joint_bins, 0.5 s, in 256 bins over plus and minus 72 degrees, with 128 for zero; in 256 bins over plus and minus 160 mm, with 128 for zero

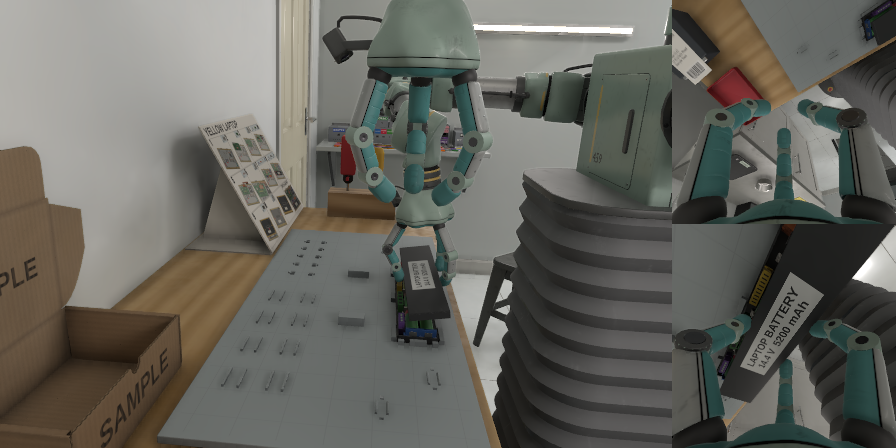R joints 93 13 -103 112 -111 91 67, 365 0 65, -14 -1 -99, -99 -3 14, 68, tips 0 -49 147, 33 22 146, -32 22 146. L joints 141 61 -126 103 -105 117 -96, 424 389 291, 0 0 -100, -5 -100 0, 37, tips 0 27 147, 22 -13 146, -23 -13 146. Torso joints 387. Base. Camera 450 828 376, 9 -96 -27, -99 -10 3

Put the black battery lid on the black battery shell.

128 127 128 128 128 128 129 95 128 128 128 128 128 128 127 128 128 128 128 128 128 128 128 128 65 128 128 128 128 128 128 128 128 128 128 128 128 128
